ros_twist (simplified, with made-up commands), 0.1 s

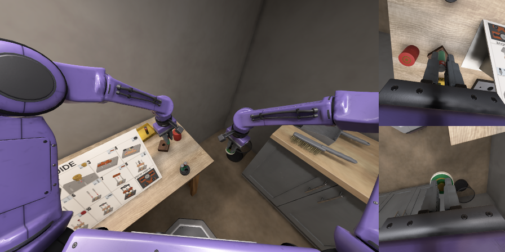R 477 -182 141, 0 0 -100, 79 62 0, 15. L 497 137 168, 0 0 -100, -70 71 0, 17. Base. Camera 128 5 685, 66 4 -75, 6 -100 0

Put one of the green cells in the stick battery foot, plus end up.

right_twist: {linear: {x: 0.000, y: 0.000, z: 0.000}, angular: {x: 0.00, y: 0.00, z: 0.00}}
right_gripper: {position: 0.000}
left_twist: {linear: {x: -0.169, y: -0.166, z: -0.004}, angular: {x: 0.00, y: 0.00, z: 0.00}}
left_gripper: {position: 0.000}
cmd_vel: {linear: {x: 0.000, y: 0.000}, angular: {z: 0.00}}
